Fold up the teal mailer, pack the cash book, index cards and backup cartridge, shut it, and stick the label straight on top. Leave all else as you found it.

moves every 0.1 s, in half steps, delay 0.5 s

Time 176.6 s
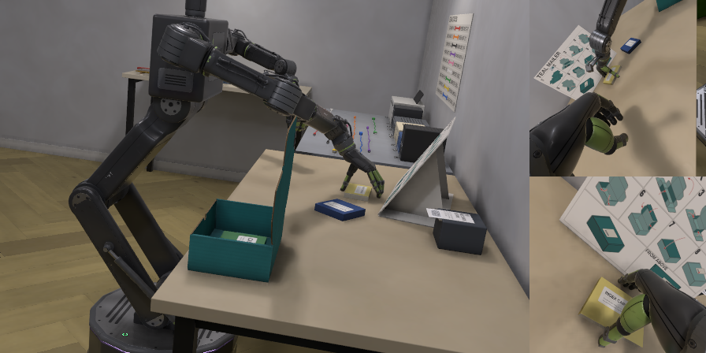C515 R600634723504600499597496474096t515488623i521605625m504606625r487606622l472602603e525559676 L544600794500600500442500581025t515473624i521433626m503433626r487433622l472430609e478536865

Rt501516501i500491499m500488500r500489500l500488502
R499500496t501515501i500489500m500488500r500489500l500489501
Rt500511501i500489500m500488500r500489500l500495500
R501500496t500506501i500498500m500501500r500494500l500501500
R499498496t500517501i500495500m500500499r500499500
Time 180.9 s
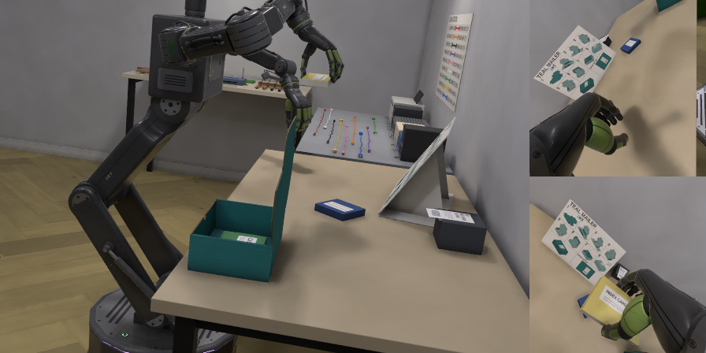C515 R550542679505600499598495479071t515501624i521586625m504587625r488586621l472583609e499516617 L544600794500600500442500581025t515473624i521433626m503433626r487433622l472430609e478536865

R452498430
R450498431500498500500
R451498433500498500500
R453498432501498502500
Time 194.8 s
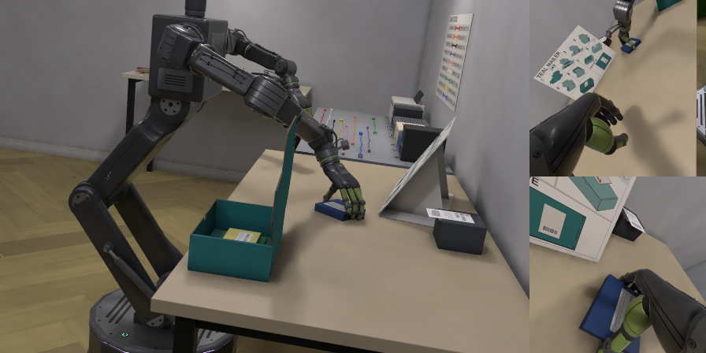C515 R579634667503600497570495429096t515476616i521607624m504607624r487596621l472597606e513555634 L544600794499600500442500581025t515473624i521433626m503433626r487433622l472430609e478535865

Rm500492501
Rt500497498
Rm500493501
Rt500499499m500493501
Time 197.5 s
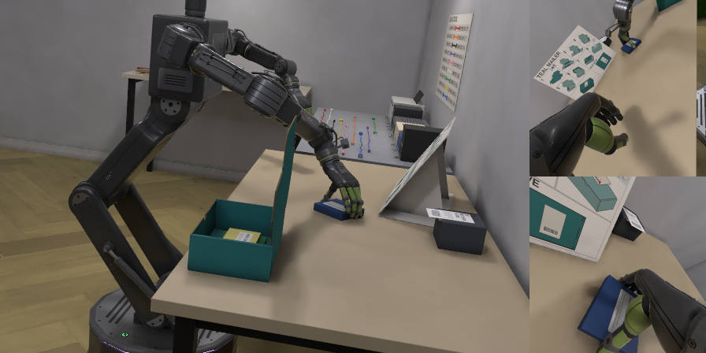C515 R579633667502600498570497429096t515474615i521602626m504596625r487596622l473596607e513554634 L544600794500600500442500581025t515473624i521433626m503433626r487433622l472430609e478535865

Rt500506504
Rt500508505
Rt500509505i500499500
Rt501500501i500501500m500494501l500497502
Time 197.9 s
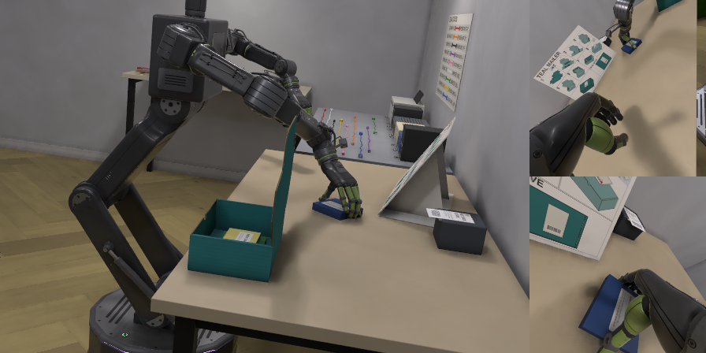C515 R577633669502600498570497429096t515471612i521605624m504600625r487599622l473597606e512554634 L544600794500600500442500581025t515473624i521433626m503433626r487433622l472430609e478535865

Rt501496496i500496501m500497500r500498500l500501500
R499500498
Rt500498497m500499500l500503499
R497498499t500501500i500498501m500497500r500498500l499500500
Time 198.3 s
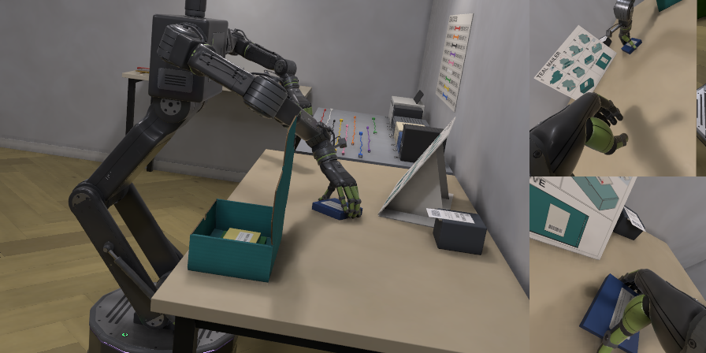C515 R577633669502600498570497429096t514474615i521606624m504601625r487600621l473597606e513555634 L544600794500600500442500581025t515473624i521433626m503433626r487433622l472430609e478535865

Rt500502502i500498501
Ri500497501
Rt497501501i500498500l500501499
R497496499i500501500m500501500
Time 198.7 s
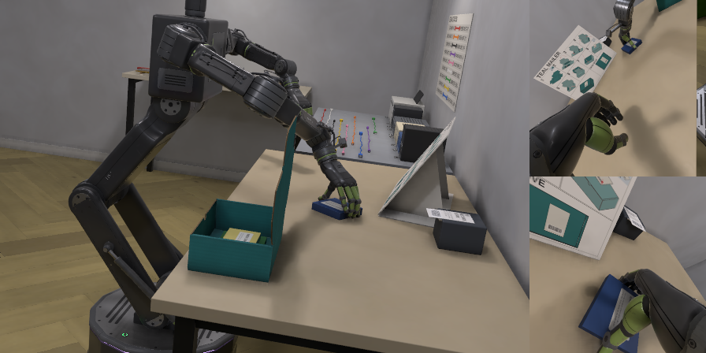C515 R577633669502600498570497429096t515471611i521603625m504599625r487599621l473597606e512555634 L544600794499600500442500581025t515473624i521433626m503433626r487433622l472430609e478535865

R497494499t502500499i500503499m500502500r500502500l500503499
Rt504500500i500505499m500504500r500504500
R499494498t501500499i500505498m500506500r500506500l499507497
R497494499t499496497i500515491m500517494r500519494l500513492
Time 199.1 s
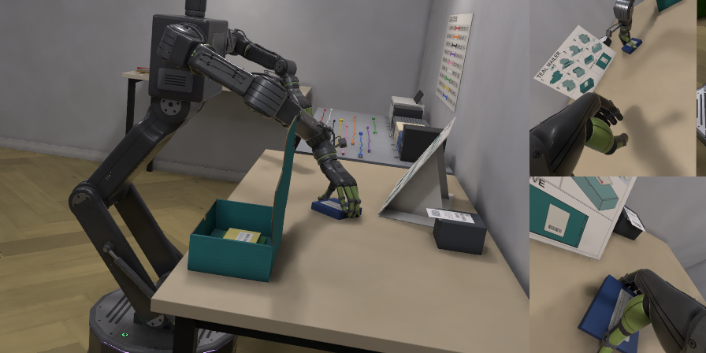C515 R577633669502600498570497429096t515471612i521602625m504597625r487598621l472595607e512555634 L544600794500600500442500581025t515473624i521433626m503433626r487433622l472430609e478535865

R496496501t499495496i500517489m500519491r500521490l499522484
R495498504t500494496
R491500505t500499500m500510494r500509494
R491502505t500503504
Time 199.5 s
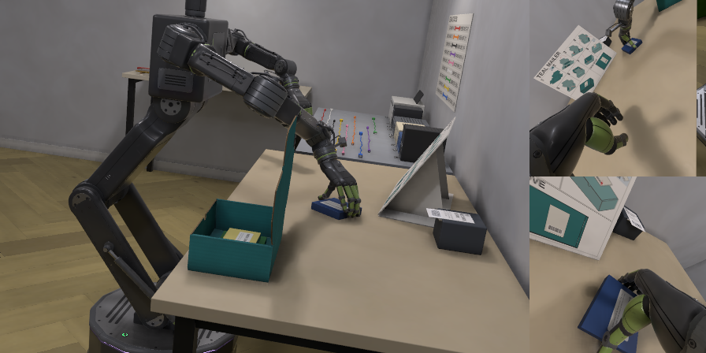C515 R577633669502600498570497429096t516471612i521606624m504600625r487600621l473596606e512554633 L544600794500600500442500581025t515473624i521433626m503433626r487433622l472430609e478535865

R493504505t500505505l499503497
hold
hold
R497500499
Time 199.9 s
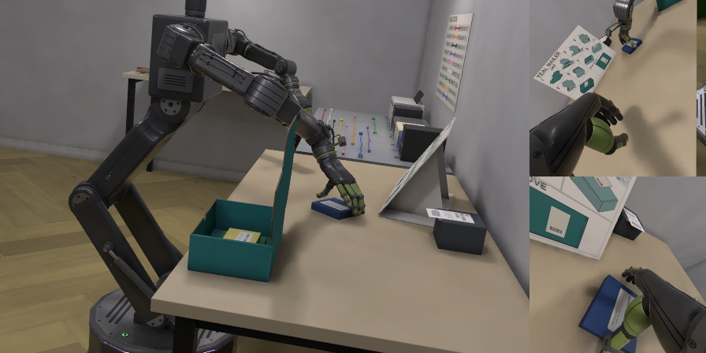C515 R576632670502600498570497429096t515466608i521622614m504619617r487621612l472616593e512554633 L544600794500600500442500581025t515473624i521433626m503433626r487433622l472430609e478535865

hold
hold
hold
Rt500507504i500487508m500488508r500487508l501488510
Rt500512507
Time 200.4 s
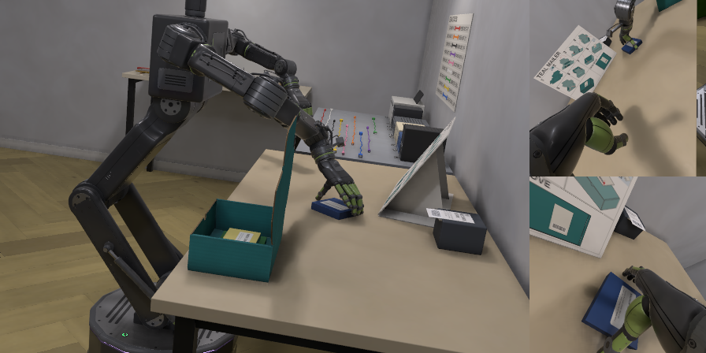C515 R575633671502600498570497429096t515471613i521623613m504623614r487624611l471619591e512555634 L544600794500600500442500581025t515473624i521433626m503433626r487433622l472430609e478535865

Ri500487508m500488508r500487508l500488509
Rt500507504i500490506m500488505r500489505l500489507
Ri500491505m500488503r500489503l500490506
Rt500504502i500501499m500488501r500490502
Rt500498499m500487500r500488500l500493503
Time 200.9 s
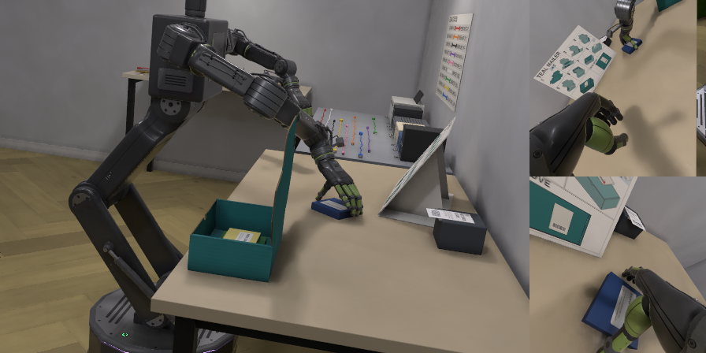C515 R575633671502600498570497429096t515474615i521617617m504618618r487618615l472613596e512555634 L544600794500600500442500581025t515473624i521433626m503433626r487433622l472430609e478535865

Rt500506501i500494502m500497500r500499500l500499500
Rt499508502i500491504r500499500
Rt499511503i500490504r500499500
R499500498t498509502i500493502m501497501r500498500
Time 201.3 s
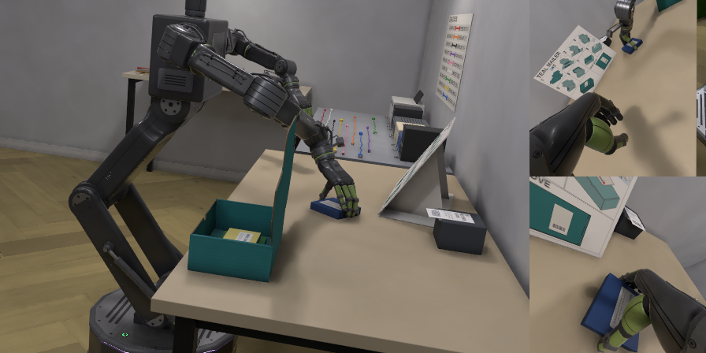C515 R575633671502600498570497429096t515483620i521607624m504603625r487603622l472599605e512555634 L544600794500600500442500581025t515473624i521433626m503433626r487433622l472430609e478535865

Rt499509502i499490503
Rt499510502m501496500r501497501
Rt499511502i499488503m500495500
Rt499512502i500489503
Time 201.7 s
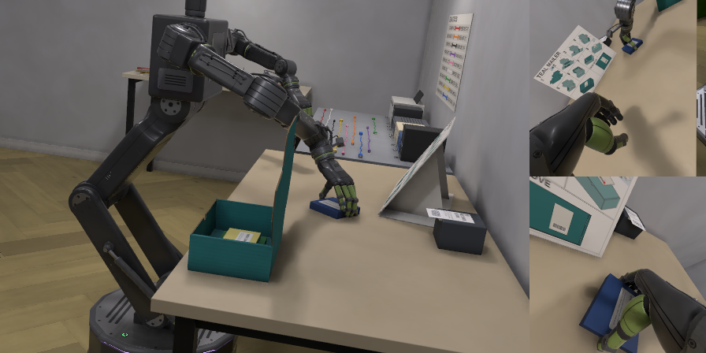C515 R575633671502600498570497429096t516484620i521606624m503601625r487600621l472597606e512555634 L544600794500600500442500581025t515473624i521433626m503433626r487433622l472430609e478535865

Rt498513502i500488503
Rt498513503m500493501
Rt498514503
Rt498515503i500487504m501492501
R497480499t498516503m501491501
R497448497t497517502i500484504m501490500
R495422498
R489412498498500501500t497518502i499482504m500488500r500494501e496454478
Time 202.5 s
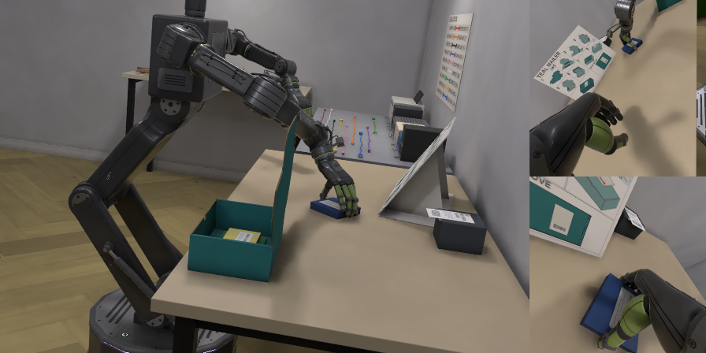C515 R575633671503600498570497429096t516486622i521605624m504602625r488601621l472597606e512555634 L544600794500600500442500581025t515473624i521433626m503433626r487433622l472430609e478535865

R482412496498498501500e494452477
R476416492e489456474
R471420489500496500500t496516502i500481505r501492502e484458474
R468420488
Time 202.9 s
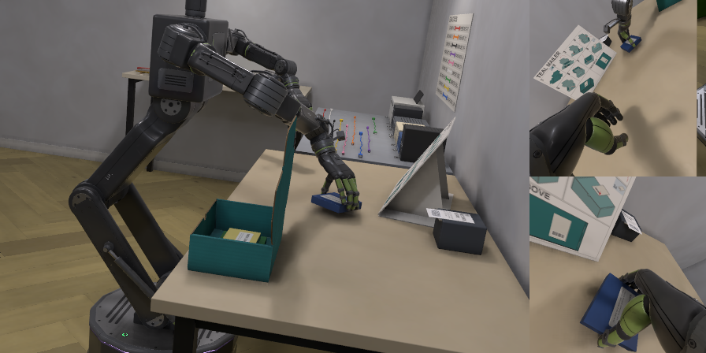C515 R575626671502600498570497429096t516488622i522607624m504603625r488603621l472597606e512553633 L544600794499600500442500581025t515473624i521433626m503433626r487433622l472430609e478535865

R468420488501496502500t495516502
R468422488501496502500m501487501r501494501
R468422488500496500500
R466420489500496500500e476460479
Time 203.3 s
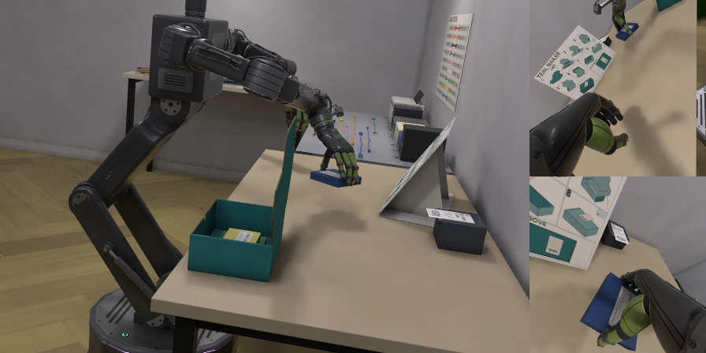C515 R571608670503600497571496430096t517488623i521607624m504604625r487604621l472597606e511543627 L544600794500600500442500581025t515473624i521433626m503433626r487433622l472430609e478536865

R466420489500496500500e476458481
R466422489501496502500e478464485
R468420488501496502500t495516502e476462485
R468422488498496501500
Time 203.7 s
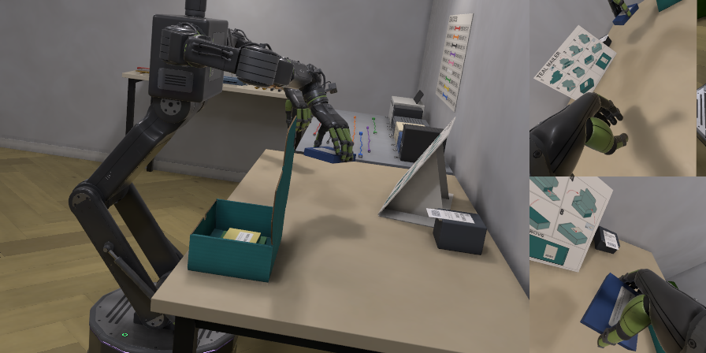C515 R565591667503600498573496432096t516487622i522607624m504604625r488603621l472597606e506535621 L544600794500600500442500581025t515473624i521433626m503433626r487433622l472430609e478535865

R466422489498496501500
R465422485500494500500
R461426480501494502500t497515502i499480505r500493502e459462480
R458432470501494502500e447460476
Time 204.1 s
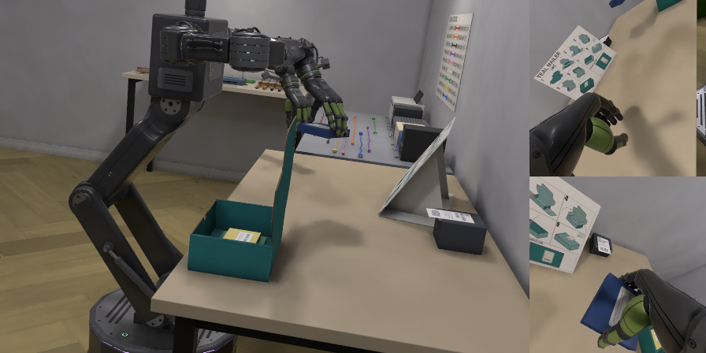C515 R557574665502600498575497434096t515487622i522607624m504604625r488604621l472597606e500527616 L544599794500600500442500581025t515473624i521433626m503433626r487433622l472430609e478535865

R453440463500492500500e437474471
R449450457500488500500e427490468
R446462449501488502500r500494501
R445474441500488500500
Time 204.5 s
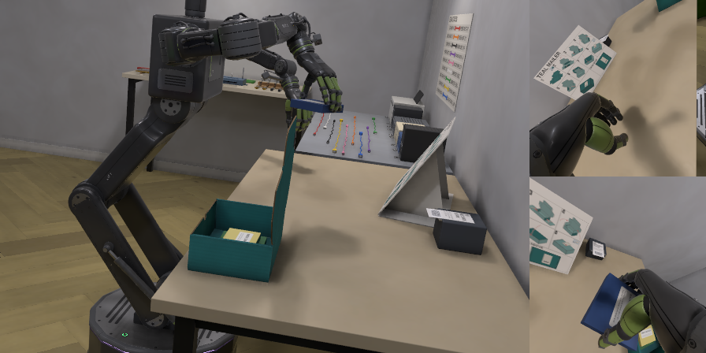C515 R550557662503600498578496437096t514487622i522607624m504604625r488604621l472597606e494520613 L544600794500600500442500581025t515473624i521433626m503433626r487433622l472430609e478536865

R446484438500486500500
R446490436500486500500
R446494436502486499500
R448498438501486502500t498514502
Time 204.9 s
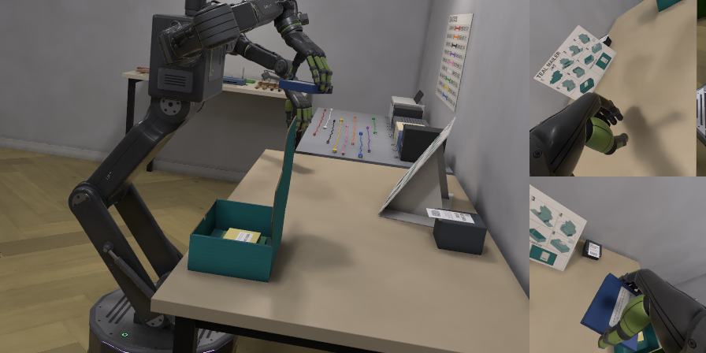C515 R540545654503600498582496443096t515487622i522607624m504603625r488603622l472597606e480514607 L544600794500600500442500581025t515473624i521433626m503433626r487433622l472430609e478535865

R448498438501486502500
R450498435500486500500
R450498435500486500500
R450500435500486500500
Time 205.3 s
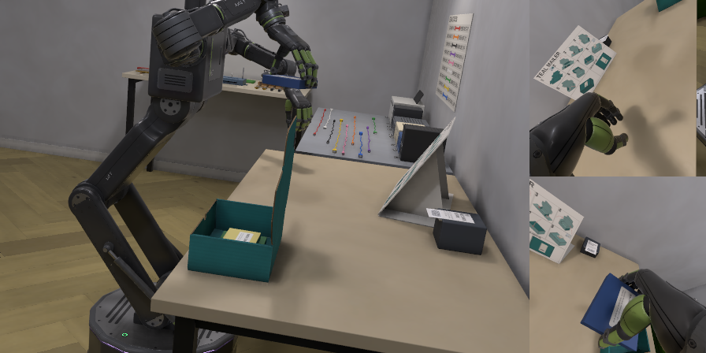C515 R528542640503600498587496452096t515487622i522607624m504603625r488603622l472597606e460521600 L544599794500600500442500581025t515473624i521433626m503433626r487433622l472430609e478535865

R452504436500486500500
R454510436500486500500
R458522436500486500500e444536526
R464534439500488500500e446538527
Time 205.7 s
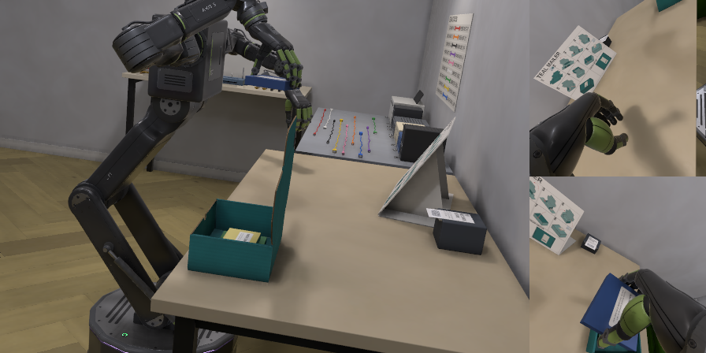C515 R517542625503600498592497461096t515487622i522607624m504603625r488603622l472597606e438531600 L543599794500600500442500581025t515473624i521433626m503433626r487433622l472430609e478535865

R472546444500490500500e454532527
R481554447500492500500
R488562453500492500500i499479505r501494501
R494568460
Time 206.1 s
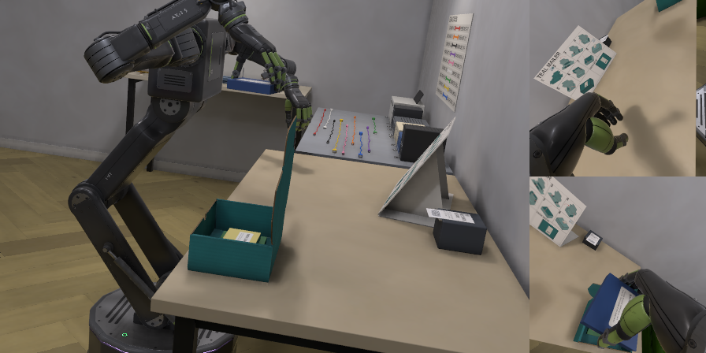C515 R506544611503600499596497471096t515487622i522607624m504603625r488603622l472597606e422539604 L543599794500600500442500581025t515473624i521433626m503433626r487433622l472430609e478535865

R497570463499496498500e479516518
R501570466499496498500e486516514
R501572466e491516512
R501574466500498500500
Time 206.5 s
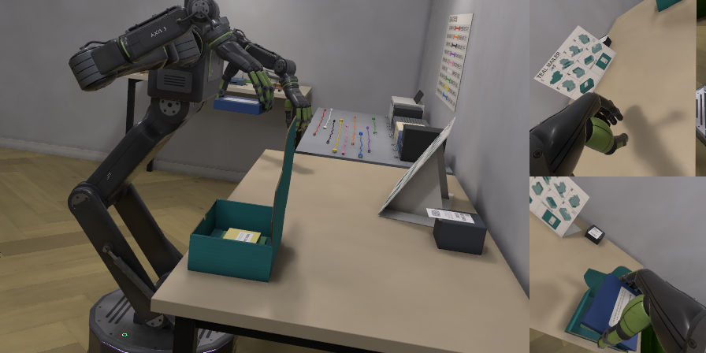C515 R500556598503600499598497478096t515487622i522607624m504603625r488603622l472597606e412546610 L543599794500600500442500581025t515473624i521433626m503433626r487433622l472430609e478536865

R503572467500496500500
R501572468500496500500
R501570468e506508498
R501572466499498498500e509512497
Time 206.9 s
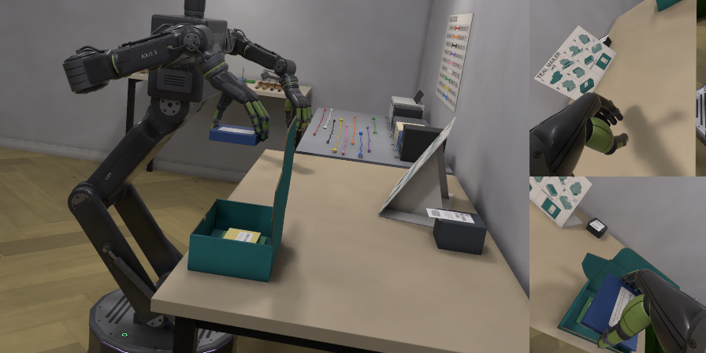C515 R499572590503600499598497482096t515487622i522607624m504603625r488603622l472597606e407549614 L543599794500600500442500581025t515473624i521433626m503433626r487433622l472430609e478536865

R510570469499496498500e516512492
R522568473
R531566480
R535564490
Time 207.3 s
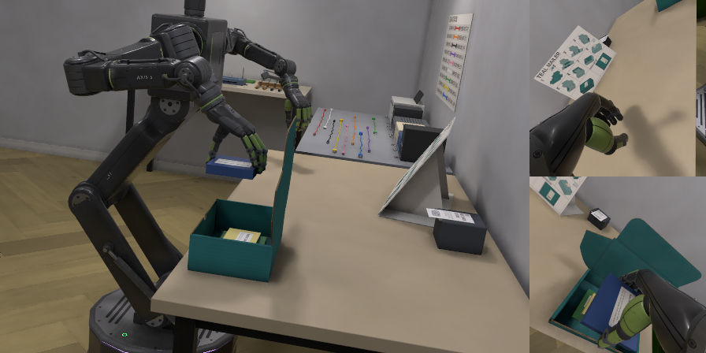C515 R499589582503600500599497484096t515487622i522607624m504603625r488603622l472597606e406550615 L543599794500600500442500581025t515473624i521433626m503433626r487433622l472430609e478535865

R527560497
R513554500e522506490
R505546502e512512498
R501542504
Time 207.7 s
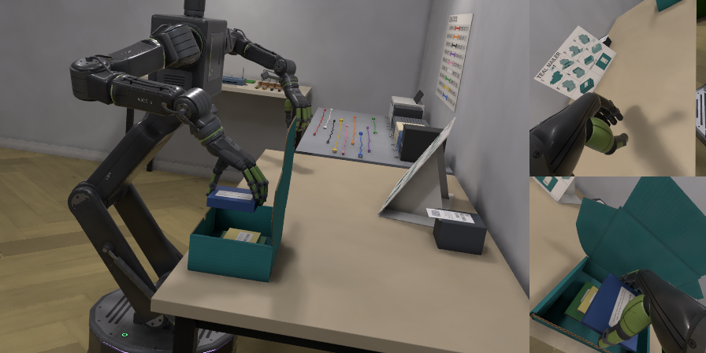C515 R502606575503600500599497486096t515487622i522607624m504603625r488603622l472597606e410552613 L543599794500600500442500581025t515473624i521433626m503433626r487433622l472430609e478535865

R501530502
R500512500
hold
hold
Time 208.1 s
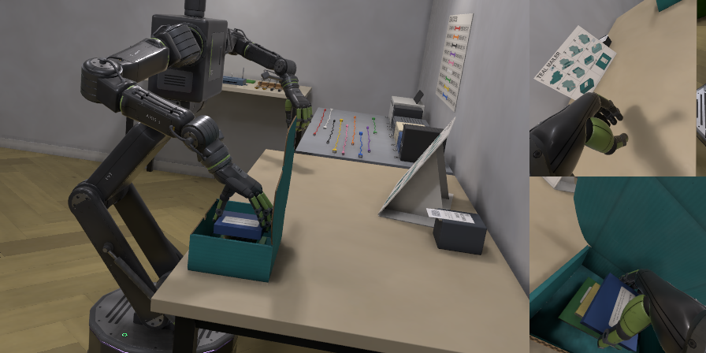C515 R506619574503600500599497487096t515487622i522607624m504603625r488603622l472597606e417552609 L543599794500600500442500581025t515473624i521433626m503433626r487433622l472430609e478535865

hold
R502498499500500500500
hold
hold
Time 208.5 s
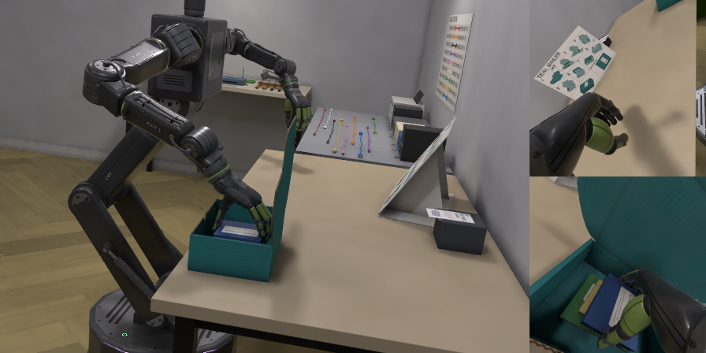C515 R506624574503600499599497487096t516486622i522606624m504603625r488603622l472597606e418553609 L543599794500600500442500581025t515473624i521433626m503433626r487433622l472430609e478535865

hold
R500498500500500500500
Rt496514502i499478505
hold
hold
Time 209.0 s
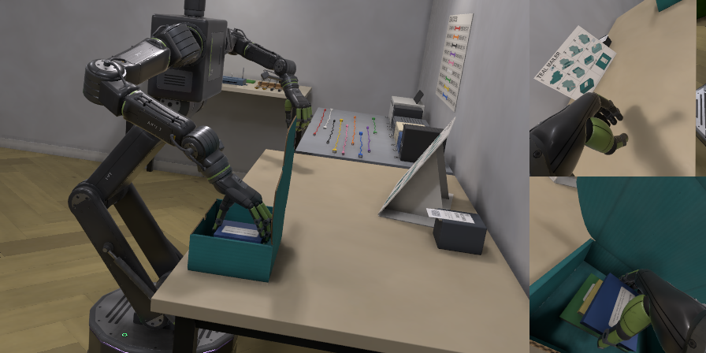C515 R507624574502600499599497487096t516486622i522606624m504603625r488603622l472597606e419553608 L543599794500600500442500581025t515473624i521433626m503433626r487433622l472430609e478535865

hold
Rt498506501i499489503m500494500r500497501
Rt500501500i500501500m500501500r500501500
Rt500498500i500502499m500502500r500502500l500502499
Rt500496499i500505497m500505499r500505499
R501498502t500493497i500506496m500508497r500508497l501507497
Rt500496498i500507495m500506498l500513492
Rt499499499i500508494l500510494
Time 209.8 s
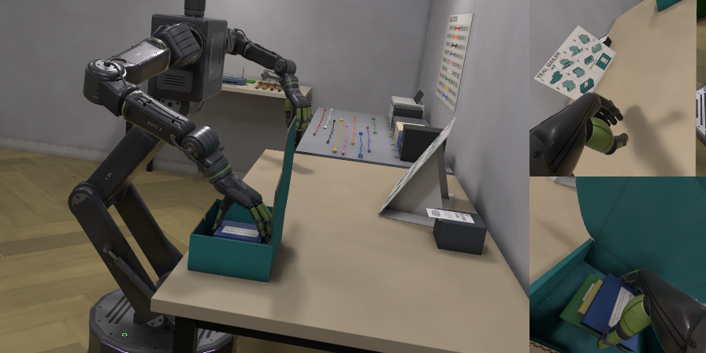C515 R507624574502600500599498486096t515486622i521606624m504603625r488603622l472597606e419553608 L543599794500600500442500581025t515473624i521433626m503433626r487433622l472430609e478535865

Rt499502500i500503497
Rt499503501i500498501
Rt500503501l500499500
Ri500496503l500499501
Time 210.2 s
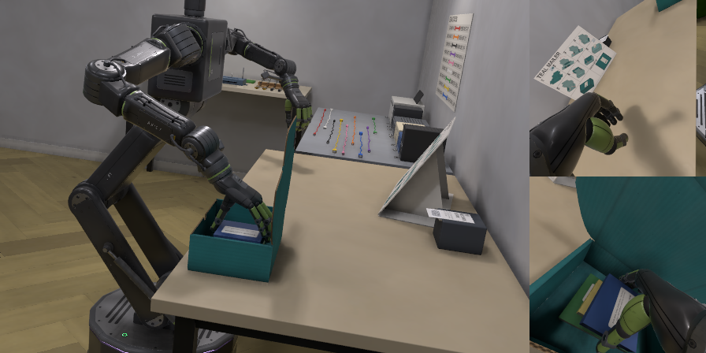C515 R507624574503600499599497486096t516479620i521609623m504609624r488609620l472602603e419553608 L543599794500600500442500581025t515473624i521433626m503433626r487433622l472430609e478535865

hold
Rt500501500
hold
hold
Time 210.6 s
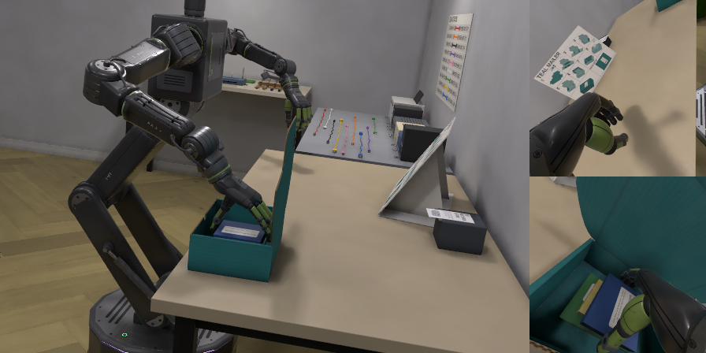C515 R507624574503600499599497486096t515481620i521613620m504611623r488612619l472610598e419553608 L543599794500600500442500581025t515473624i521433626m503433626r487433622l472430609e478535865

hold
hold
R503498503499500498500
hold
hold
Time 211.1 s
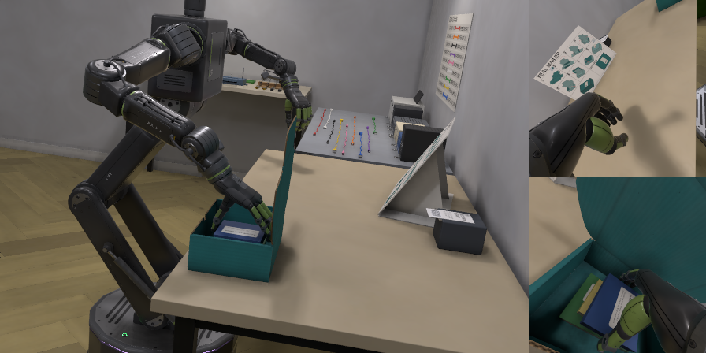C515 R507624574503600500599497486096t515483620i521610622m504611623r488612619l472609599e419553608 L543599794500600500442500581025t515473624i521433626m503433626r487433622l472430609e478535865

hold
R499466503t500511504i500487503m500487502r500488503l500488507
R495434504500498500500
R486422507l500489506
R477424508t500505501i500491501m500488500r500487500l500492504e468502518
R464430506t500503500i500485500m500488500r500488500l500492503e464508523
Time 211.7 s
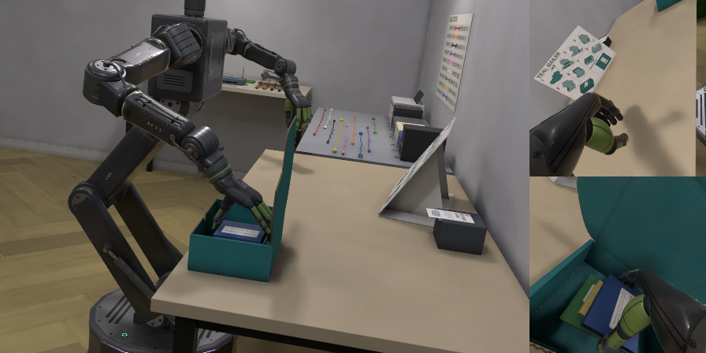C515 R507624574503600499599497487096t515483620i521610622m504611623r488612619l472609599e418553608 L543599794500600500442500581025t515473624i521433626m503433626r487433622l472430609e478535865

R456440507t500503500i500486500m500488500r500489500l500492503e461508527
R468464505t500510500i500487500m500488500r500488500l500486501
Rt500513500i500494500m500489500r500488500l500493500
Rt500513500i500495500m500495500r500494500
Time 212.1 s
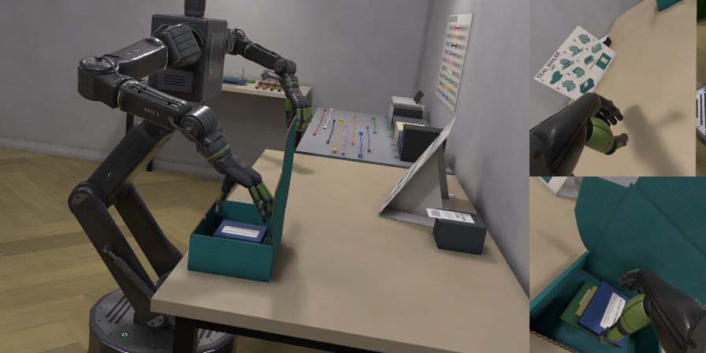C515 R505610575504600499599496487090t515493624i521598625m504598625r488600622l472597606e414551610 L543599794500600500442500581025t515473624i521433626m503433626r487433622l472430609e478535865

Rt500512500i500496500m500496500r500495500l500498500
Rt500502500i500498500m500499500
Rt500509500i500494500m500495500
Rt500504500i500499500m500499500
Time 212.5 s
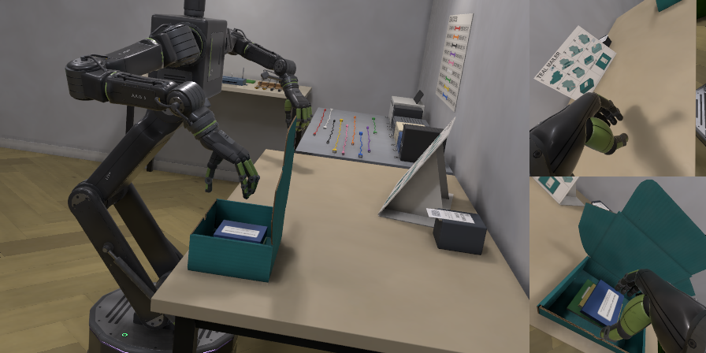C515 R497600576504600499599496487067t515500624i521581625m504583625r488584622l472583610e407553615 L543599794500600500442500581025t515473624i521433626m503433626r487433622l472430609e478535865

Rt500505500 B499496500
Rt500507499i500498500m500499500 B497491500
Rt500501500i500501500m500501500 B495485501
B493478501
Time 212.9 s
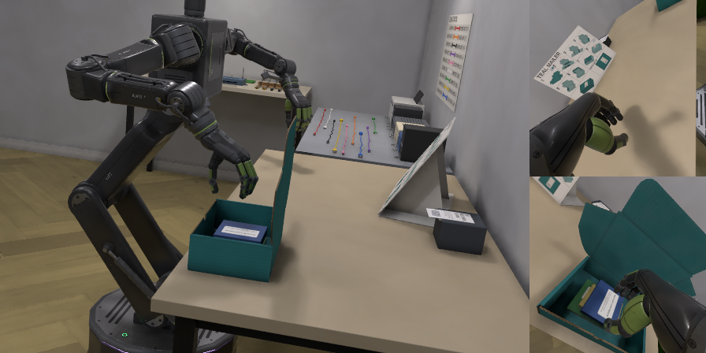C515 R497600576503600499599497487051t515512624i521577625m504577625r488577622l472580609e407552615 L543599794500600500442500581025t515473624i521433626m503433626r487433622l472430609e478535865

B492472501
B490467501
B488462501
B487456501
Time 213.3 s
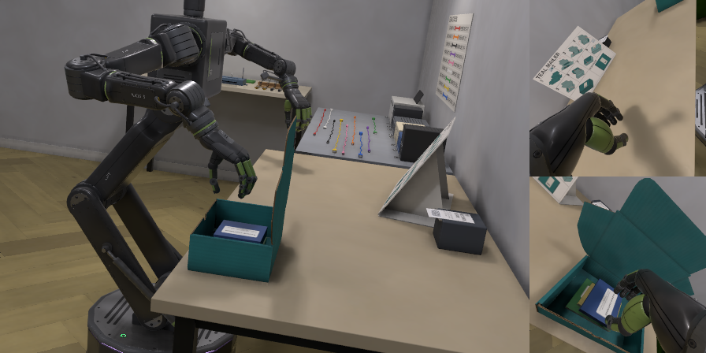C515 R497600574503600499599497487041t515519624i521574625m504576625r488577622l472579609e406552613 L542600792500600500442500581025t515473624i521433626m503433626r487433622l472430609e477535863

B486452502
B484448502
B483445502
B482442502
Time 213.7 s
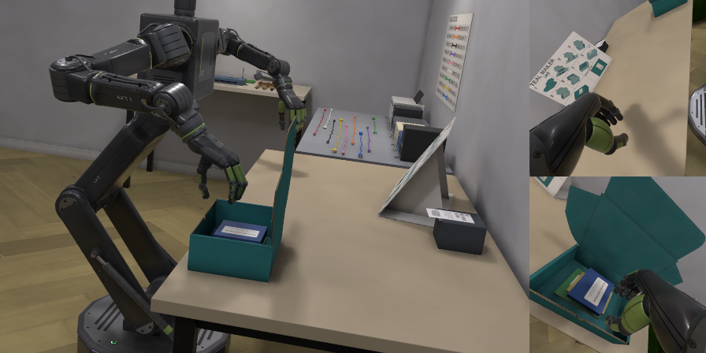C515 R491600562503600499599497487044t515518624i521576625m504577625r488577622l472579609e402552602 L536599780500600500441500581025t515473624i521433626m503433626r487433622l472430609e472535853

B481439502
B480436502
B480435502
B480434502
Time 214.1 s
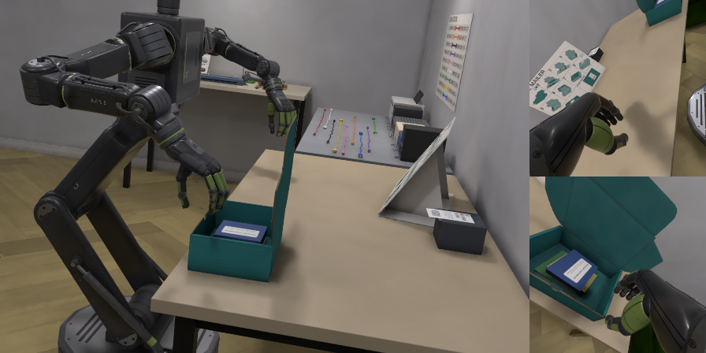C515 R482600542503600499599497488044t515518624i521576625m504577625r488577622l472579609e393552582 L526599760500600500441500581025t515473624i521433626m503433626r487433622l472430609e462535833

B480434502
B480435502
B481436502
B481437502
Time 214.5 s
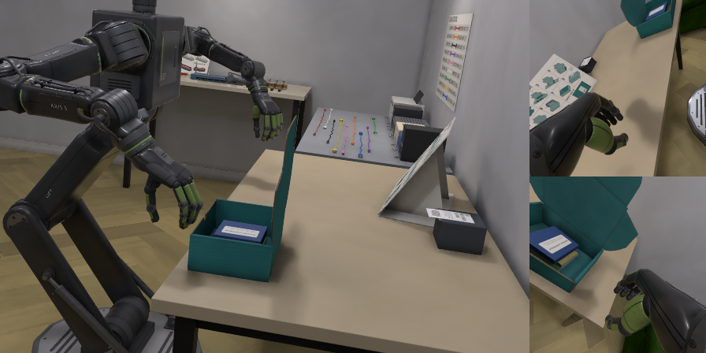C515 R471600516503600499599497488044t515518624i521576625m504577625r488577622l472579609e381552557 L513599735500600500440500580025t515473624i521433626m503433626r487433622l472430609e449535808

B481439502
B482441502
B483445502
B484449502
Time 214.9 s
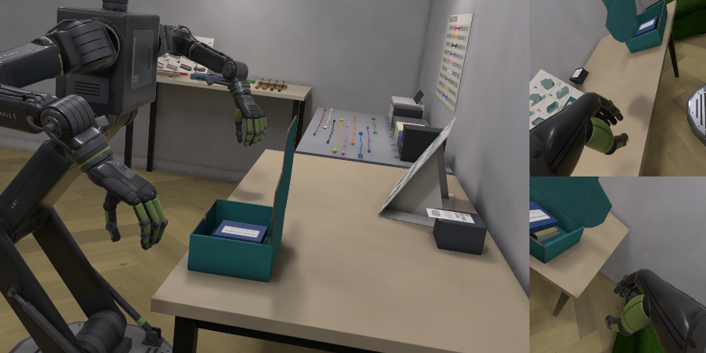C515 R459601489503600500599496489044t515518624i521576625m504577625r488577622l472579609e369552529 L500599708500600500440500580025t515473624i521433626m503433626r487433622l472430609e435535781

L504500505500500500500 B486452502
B487457502
L503500501 B488462501
B490467501
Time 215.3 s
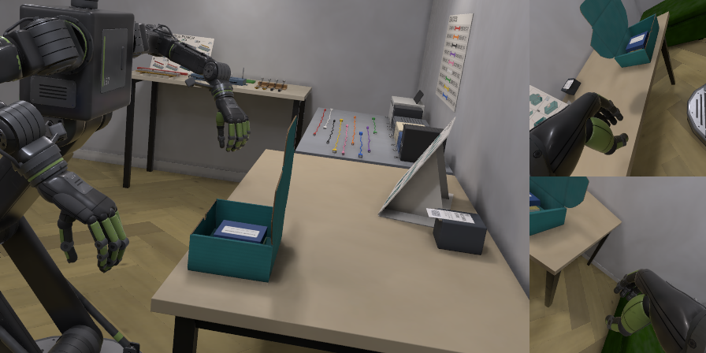C515 R448601464504600500599496490044t515518624i521576625m504577625r488577622l472579609e358552503 L488599683500600500439500579025t515473624i521433626m503433626r487433622l472430609e422535755

B492473501
B494479501
B495484500
B497490500
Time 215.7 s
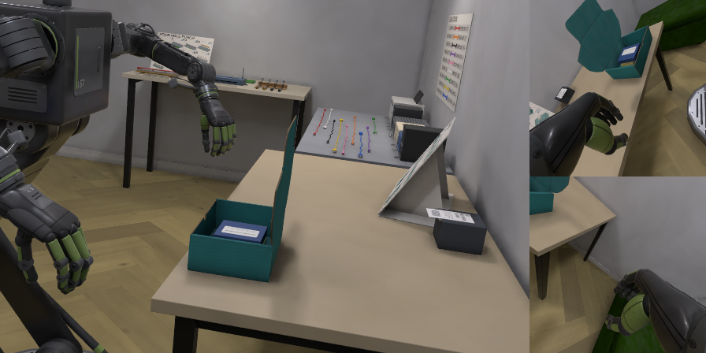C515 R440601445504600500599496490044t515518624i521576625m504577625r488577622l472579609e350552483 L479599664500600500439500579025t515473624i521433626m503433626r487433622l472430609e412535735

hold
hold
R508496510
R525484536
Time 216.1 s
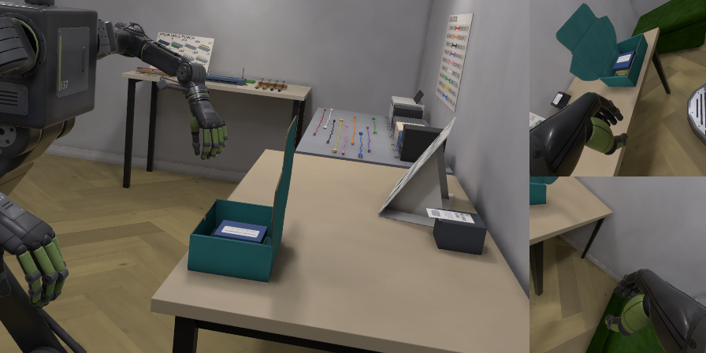C515 R436601434504600500599496491044t515518624i521576625m504577625r488577622l472579609e345552471 L474599654500600500439500579025t515473624i521433626m503433626r487433622l472430609e406535724

R544474565
R554468581501500502500e520486484
R555468584e527484480
R557466584501502502500e536482477
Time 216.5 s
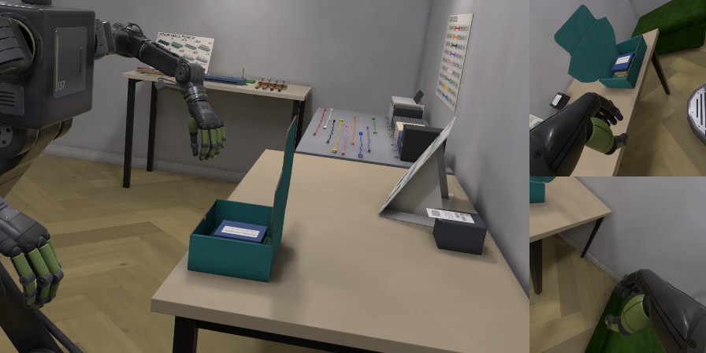C515 R435600433504600500599496490044t515518624i521576625m504577625r488577622l472579609e343552468 L473599653500600500439500579025t515473624i521433626m503433626r487433622l472430609e405535721

R555466584e542480475
R557466584e554478473
R555468583498500501500
R555466583
